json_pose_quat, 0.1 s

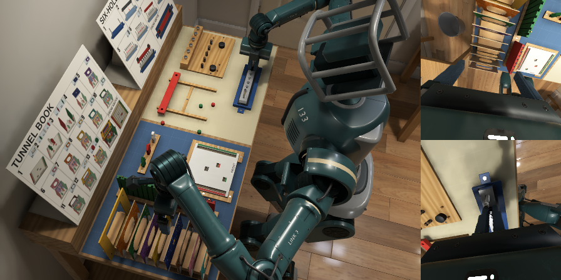R 305 -355 861, 0 1 -100, -100 1 0, 9. L 384 372 1084, -1 0 -100, 0 -100 0, 110. Base. Camera 223 770 2067, 11 -53 -84, -97 -26 4
{"right": {"position": [0.305, -0.355, 0.861], "rotation": [0.004, -0.703, 0.711, 0.001], "gripper": 0.009}, "left": {"position": [0.384, 0.372, 1.084], "rotation": [0.000, 1.000, 0.000, -0.006], "gripper": 0.110}, "base": [0.000, 0.000, 0.000]}

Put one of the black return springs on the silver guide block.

{"right": {"position": [0.305, -0.355, 0.860], "gripper": 0.022}, "left": {"position": [0.385, 0.372, 1.083]}}
